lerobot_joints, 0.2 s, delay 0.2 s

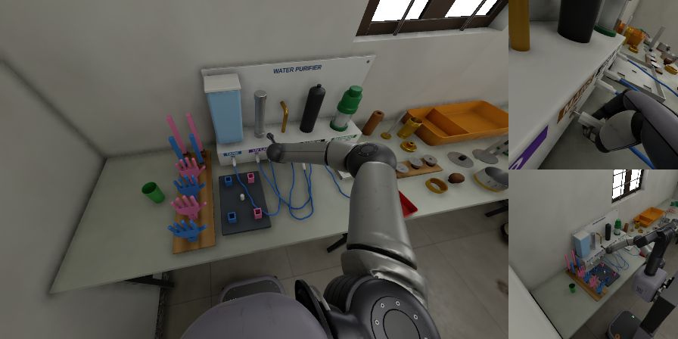R joints 94 38 54 82 53 74 -19, 601 -269 26, 46 0 -89, -1 -100 0, 0, tips 9 38 101, 15 42 102, 5 38 52, -8 36 47. Torso joints 805. Base. Head -11 53. Camera 118 -16 620, 59 -11 -80, -19 -98 0
{"j1.pos": 94.4, "j2.pos": 37.6, "j3.pos": 53.6, "j4.pos": 82.5, "j5.pos": 52.7, "j6.pos": 73.7, "j7.pos": -19.0, "grip.pos": 0, "thumb_x.pos": 8.9, "thumb_y.pos": 37.9, "thumb_z.pos": 101.1, "index_x.pos": 14.6, "index_y.pos": 42.0, "index_z.pos": 102.2, "middle_x.pos": 5.5, "middle_y.pos": 38.4, "middle_z.pos": 51.9, "ring_x.pos": -8.2, "ring_y.pos": 36.4, "ring_z.pos": 46.9, "t1.pos": 805.4, "forward.pos": 0.0, "left.pos": 0.0, "turn_left.pos": 0.0, "pan.pos": -11.1, "tilt.pos": 53.0}

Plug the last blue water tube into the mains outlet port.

{"j1.pos": 93.5, "j2.pos": 35.2, "j3.pos": 54.4, "j4.pos": 77.1, "j5.pos": 53.7, "j6.pos": 71.9, "j7.pos": -21.4, "grip.pos": 0, "thumb_x.pos": 20.5, "thumb_y.pos": 75.1, "thumb_z.pos": 69.6, "index_x.pos": 23.5, "index_y.pos": 6.4, "index_z.pos": 69.5, "middle_x.pos": 5.4, "middle_y.pos": 37.5, "middle_z.pos": 53.0, "ring_x.pos": -8.2, "ring_y.pos": 36.1, "ring_z.pos": 47.2, "t1.pos": 805.6, "forward.pos": 0.2, "left.pos": 0.0, "turn_left.pos": 0.0, "pan.pos": -11.1, "tilt.pos": 53.0}
